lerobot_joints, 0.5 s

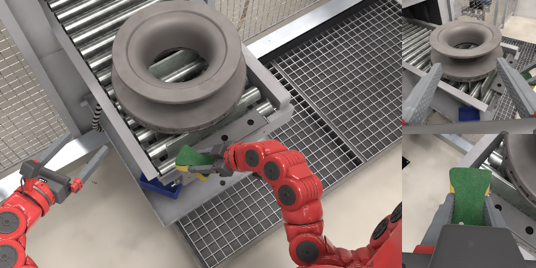R joints -21 3 -29 34 -36 -30 -47, 563 65 880, 58 40 -71, 55 -84 -2, 40. L joints 86 18 -31 13 44 -37 115, 641 289 1097, 50 -80 -32, -84 -54 5, 80. Torso joints 839. Camera 178 289 1868, 40 -25 -88, -55 -83 -1
{"right_j1.pos": -20.8, "right_j2.pos": 2.6, "right_j3.pos": -29.1, "right_j4.pos": 34.2, "right_j5.pos": -36.2, "right_j6.pos": -30.3, "right_j7.pos": -46.8, "right_grip.pos": 49, "left_j1.pos": 85.7, "left_j2.pos": 18.2, "left_j3.pos": -30.7, "left_j4.pos": 12.5, "left_j5.pos": 44.3, "left_j6.pos": -37.0, "left_j7.pos": 115.1, "left_grip.pos": 100, "t1.pos": 838.7}

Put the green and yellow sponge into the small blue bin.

{"right_j1.pos": -28.3, "right_j2.pos": 1.1, "right_j3.pos": -29.9, "right_j4.pos": 35.1, "right_j5.pos": -38.2, "right_j6.pos": -29.2, "right_j7.pos": -44.7, "right_grip.pos": 47, "left_j1.pos": 85.7, "left_j2.pos": 18.3, "left_j3.pos": -30.6, "left_j4.pos": 12.5, "left_j5.pos": 44.4, "left_j6.pos": -36.9, "left_j7.pos": 115.1, "left_grip.pos": 100, "t1.pos": 838.8}
